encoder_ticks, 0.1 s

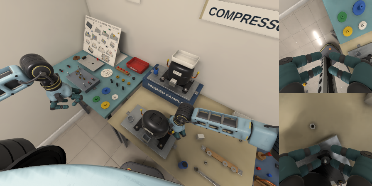R joints 60 38 -99 102 -121 69 33, 385 -123 827, 1 0 -100, -78 -62 0, 20, tips 19 -18 109, 19 18 109, -19 18 109, -19 -18 109. L joints 115 105 -119 132 -98 91 -22, 317 388 1037, 0 0 -100, 63 -77 0, 14, tips 19 15 109, 19 -15 109, -19 -15 109, -19 15 109. Torso joints 801. Base. Camera 125 18 1492, 58 13 -80, 22 -97 0
2730,2477,921,3204,671,2838,2428,20,19,-18,109,19,18,109,-19,18,109,-19,-18,109,3354,3238,699,3547,938,3081,1798,14,19,15,109,19,-15,109,-19,-15,109,-19,15,109,801,0,0,2048

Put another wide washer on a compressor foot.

2741,2500,924,3235,678,2849,2423,20,19,-18,109,19,18,109,-19,18,109,-19,-17,109,3354,3238,699,3547,938,3081,1798,14,19,15,109,19,-15,109,-19,-15,109,-19,15,110,801,0,0,2048
